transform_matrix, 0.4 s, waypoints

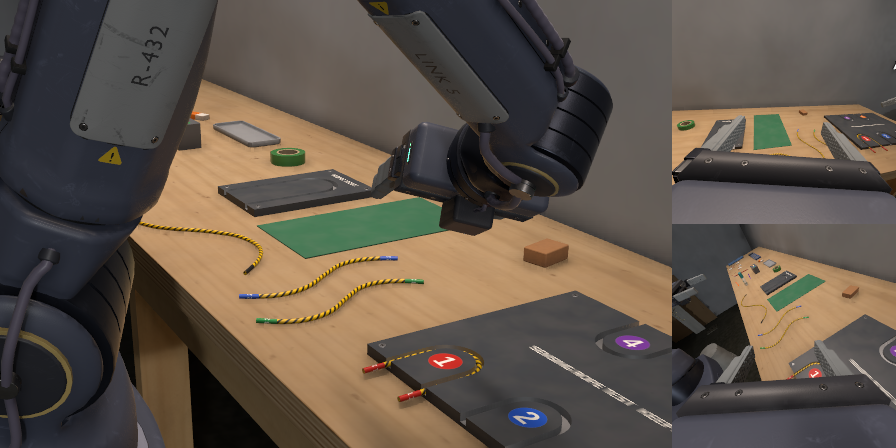R 428 -126 1046, 27 84 -47, 86 -43 -27, 86. L 303 333 1088, 96 -29 -7, -29 -96 -2, 110. Camera -56 -727 1282, 51 80 -32, 84 -54 0
right matrix: 0.428 0.863 0.269 0.428 0.331 -0.426 0.842 -0.126 0.841 -0.272 -0.468 1.046; gripper: 0.086
left matrix: 0.061 -0.289 0.955 0.303 -0.044 -0.957 -0.287 0.333 0.997 -0.024 -0.071 1.088; gripper: 0.110

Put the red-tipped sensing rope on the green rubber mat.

right matrix: 0.571 0.684 0.454 0.404 0.365 -0.707 0.605 -0.106 0.735 -0.180 -0.654 1.019; gripper: 0.065
